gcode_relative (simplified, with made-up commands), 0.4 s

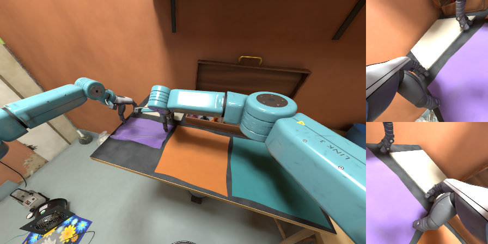R 611 46 23, -2 1 -100, 98 -20 -2, 65, tips 15 7 124, 21 86 126, 4 86 125. L 674 241 22, -2 1 -100, -89 46 3, 64, tips 15 -7 124, 21 -86 125, 4 -87 125. Base. Head -3 43. Camera 185 -4 426, 73 -4 -68, -5 -100 0

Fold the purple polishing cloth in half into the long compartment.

T1 G91 G1 X-3.4 Y1.3 Z0.5 A0.0 B-0.3 C0.0 S64.2
T2 G91 G1 X-3.8 Y0.6 Z0.3 A0.0 B0.0 C0.0 S64.0
